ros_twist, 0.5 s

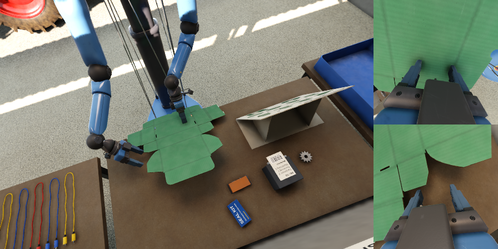R 577 -233 878, 36 58 -73, 93 -12 36, 70. L 403 42 819, 49 0 -87, -87 -1 -49, 70. Base. Camera 913 1 1717, -45 5 -89, 31 94 -11

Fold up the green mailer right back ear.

right_twist: {linear: {x: -0.023, y: 0.061, z: 0.085}, angular: {x: -0.15, y: 0.04, z: -0.01}}
right_gripper: {position: 0.070}
left_twist: {linear: {x: 0.002, y: 0.000, z: -0.001}, angular: {x: 0.00, y: 0.14, z: 0.00}}
left_gripper: {position: 0.070}
cmd_vel: {linear: {x: 0.000, y: 0.000}, angular: {z: 0.000}}
